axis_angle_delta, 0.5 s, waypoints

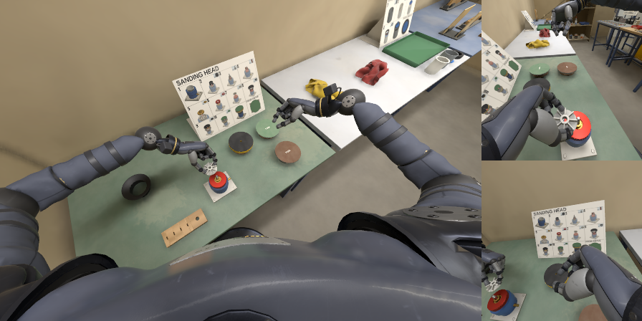R 501 -202 243, -19 71 -68, 97 26 0, 5, tips 16 33 125, 16 62 125, 7 44 75, -10 40 66, -21 39 60. L 407 68 145, -47 -33 -82, -58 82 0, 22, tips 15 -21 125, 15 -70 126, 7 -45 63, -10 -42 56, -22 -41 51. Base. Camera 115 -10 690, 48 -7 -87, -14 -99 0

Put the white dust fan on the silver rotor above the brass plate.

right position: 0.0 0.0 0.0; gripper: 0.5; thumb: 0.0 0.0 0.0; index: 0.0 0.0 0.1; middle: 0.0 0.0 0.0; ring: 0.0 0.1 -0.1; little: 0.0 0.0 0.0
left position: -2.9 -2.2 -1.2; gripper: 0.7; thumb: 0.1 -1.9 -0.4; index: 0.2 1.8 -0.5; middle: 0.0 0.0 0.0; ring: 0.0 0.0 0.0; little: 0.1 0.1 0.1
base: 0.0 0.0 0.0
